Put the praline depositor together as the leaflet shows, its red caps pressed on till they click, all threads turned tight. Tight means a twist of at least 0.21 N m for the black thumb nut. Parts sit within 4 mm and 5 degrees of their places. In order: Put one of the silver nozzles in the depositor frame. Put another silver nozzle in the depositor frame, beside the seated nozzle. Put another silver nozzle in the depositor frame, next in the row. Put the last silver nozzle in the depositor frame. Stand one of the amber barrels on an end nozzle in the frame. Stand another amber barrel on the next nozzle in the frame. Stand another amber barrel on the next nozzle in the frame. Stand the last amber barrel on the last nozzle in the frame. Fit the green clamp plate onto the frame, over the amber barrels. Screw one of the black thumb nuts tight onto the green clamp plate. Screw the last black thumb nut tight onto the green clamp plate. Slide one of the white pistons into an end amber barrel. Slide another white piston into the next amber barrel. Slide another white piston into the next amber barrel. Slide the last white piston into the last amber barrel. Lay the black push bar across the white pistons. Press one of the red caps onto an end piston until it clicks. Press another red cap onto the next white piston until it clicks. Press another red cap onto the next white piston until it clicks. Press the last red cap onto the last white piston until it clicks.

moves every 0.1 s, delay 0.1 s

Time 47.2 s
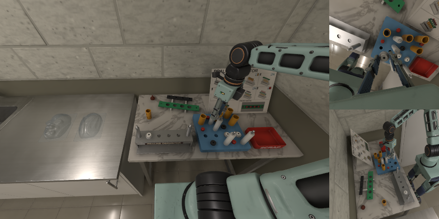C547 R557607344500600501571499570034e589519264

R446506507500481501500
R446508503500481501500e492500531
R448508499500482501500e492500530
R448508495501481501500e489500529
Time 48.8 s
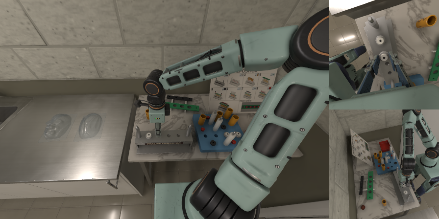C547 R492626332499600500498500600034e566518302

hold
R500502500
R499506500
R499512500
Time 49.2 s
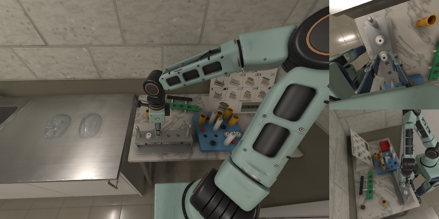C547 R492627332499600500498500600034e565518303

R500517500
R500517500
R500513500
R500507500
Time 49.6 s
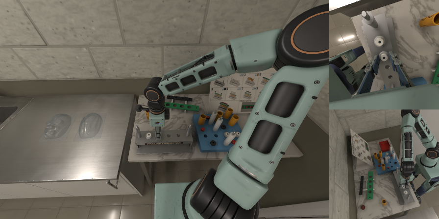C547 R492634332500600500498500600034e563519306

hold
R500500500
hold
R500500500500500500514
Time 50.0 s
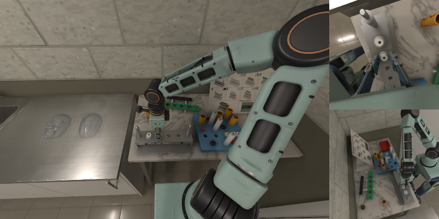C547 R492635332499600501498499600034e563519306

hold
hold
hold
R500498500
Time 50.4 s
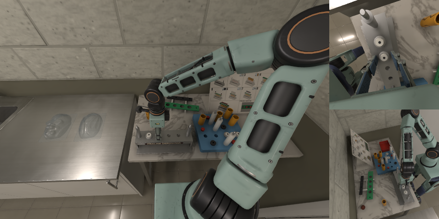C547 R492635332499600501498499600048e563519306

R501486500
R503473501500499500500e511497487
R512462501500497500500e522498480
R523457501499494500500e530501475
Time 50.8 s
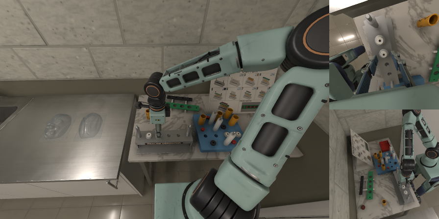C547 R494624332499600501496499600048e569518300

R535459502499490500500e538507473
R543466503500486499500e543515475
R549474504500485499500
R552481504499484499500
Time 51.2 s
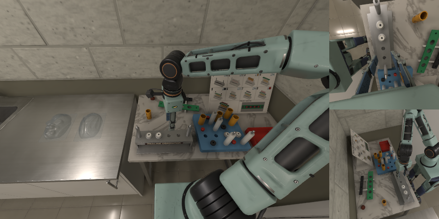C547 R512609333499600501477499597048e587524289

R553486504499483499500
R554489504500483499500
R556492504500483499500
R556494504499483499500
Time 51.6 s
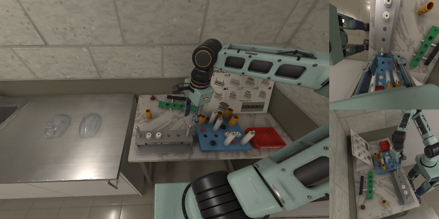C547 R535604335499600501454499589048e603536278

R556497505499483499500
R557499505500483499500
R556502504500483498500e516521476
R555505504500483498500e510513475
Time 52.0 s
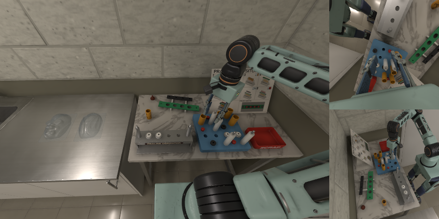C547 R559603337499600500433499574048e612548268

R554510504500483499500e506508474
R554516504500483499500e506509477
R549526504500485499500
R539535503500488499500
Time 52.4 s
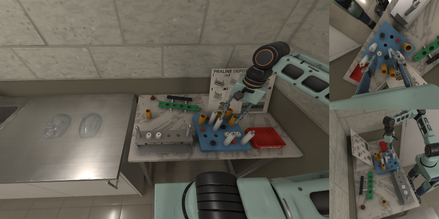C547 R582610338499600500417499556048e616555259

R527544502500492499500
R515548501501495499500
R505546501e507525498
R501537501e505520500
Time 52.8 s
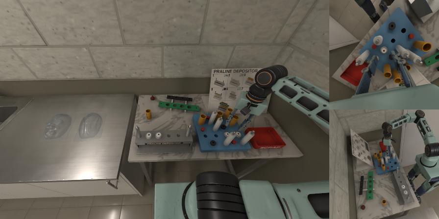C547 R590630339499600500412499548048e620566256

R499527500e503513501
R499519499e502509500
R500510500
hold
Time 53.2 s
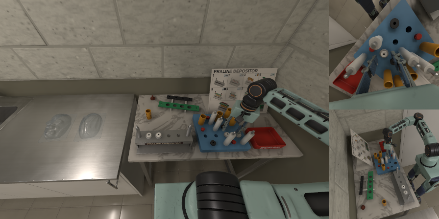C547 R590639339499600500412499548048e621570257

R500500500
hold
R500501500
R500510500
R500518500
R500518500
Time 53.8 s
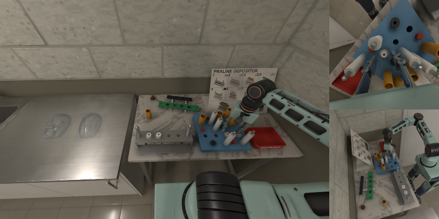C547 R590642339500600500412500548048e621572257

R500513500500500499481
R499507500
hold
R500500500
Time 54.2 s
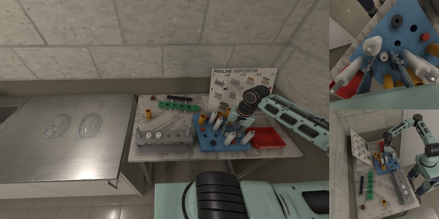C547 R590646339500600500412500548035e621573257

hold
hold
R500497500500500500492e500502501
R500486500e499497501
R500473500e498488498
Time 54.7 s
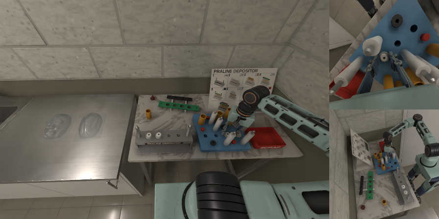C547 R590645339500600500412500548034e621572257

R501460500e496481499
R500450500e494476500
R496447501499501500500e493473503
R491447503499503500500e492472506
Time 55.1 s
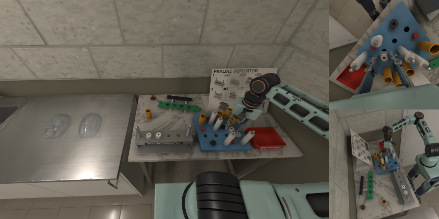C547 R590627339500600500413500548034e619563257

R483452506500506500500
R473458509500510500500
R463466511500513500500
R455474511499516500500
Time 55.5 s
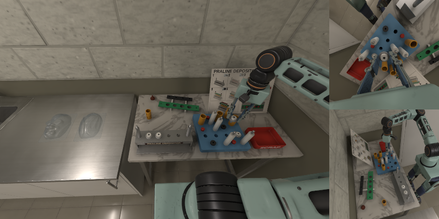C547 R581607342501600500419500558034e613549264

R450484509500517501500e483474524
R449491507501518501500e483478522
R448496503500518501500
R447500500500518501500
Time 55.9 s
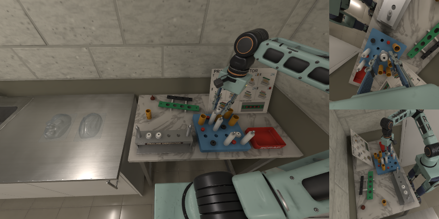C547 R559600346501600500437501578034e605537274

R447504497501518501500
R448506493501518501500
R448509490500518501500
R450511487500518501500
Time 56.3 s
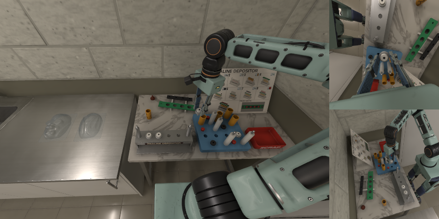C547 R535602344501600500460500592034e593526281

R451515484500518501500
R454518483500517501500
R460524483500515501500
R465531483500513501500e474488512
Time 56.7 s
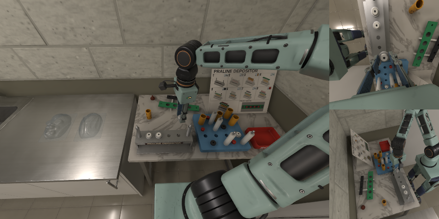C547 R514609337501600500486500599034e579516285

R477533487500509501500e480493513
R488531493500505501500e487497512
R495525497e493500510
R499518499500501501500e497502507
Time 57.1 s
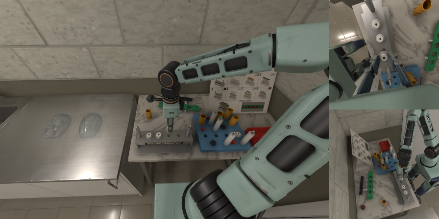C547 R505623332501600500498500600034e571515291

R500509500
hold
hold
R500502500501499500500
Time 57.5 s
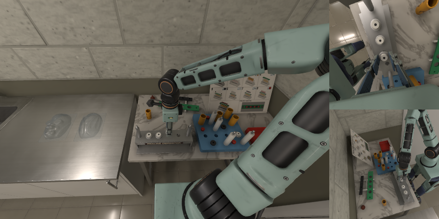C547 R505626332500600500498500600034e571515292

R500506500
R500512500
R500517500
R500517500
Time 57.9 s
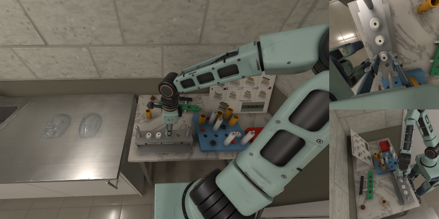C547 R505631332500600500497500600034e570515294

R500513500
R500506500
hold
hold
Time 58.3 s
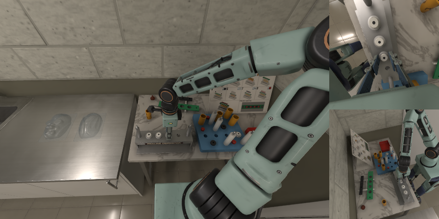C547 R505635333500600500497500600034e569516296

R500500500500500500514
hold
hold
hold
